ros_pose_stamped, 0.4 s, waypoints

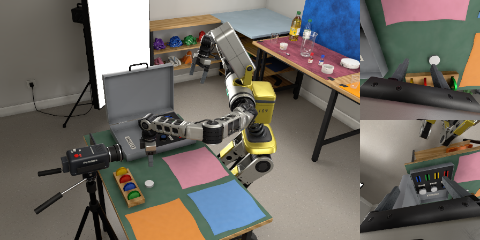R 267 -176 283, 22 13 -97, -49 87 1, 110. L 484 342 101, 0 0 -100, -18 98 0, 56. Base. Camera 350 1597 1130, 0 -84 -54, -100 -2 3
right_pose: {position: {x: 0.2671, y: -0.1764, z: 0.2831}, orientation: {x: -0.252, y: 0.959, z: 0.036, w: 0.126}}
right_gripper: {position: 0.1100}
left_pose: {position: {x: 0.4843, y: 0.3420, z: 0.1005}, orientation: {x: 0.089, y: -0.996, z: 0.002, w: 0.002}}
left_gripper: {position: 0.0559}
base: {forward: 0.0000, left: 0.0000, turn_left: 0.000}

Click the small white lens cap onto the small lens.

right_pose: {position: {x: 0.2672, y: -0.1765, z: 0.2831}, orientation: {x: -0.252, y: 0.959, z: 0.036, w: 0.126}}
left_pose: {position: {x: 0.4856, y: 0.4021, z: 0.0605}, orientation: {x: 0.108, y: -0.994, z: -0.002, w: 0.001}}
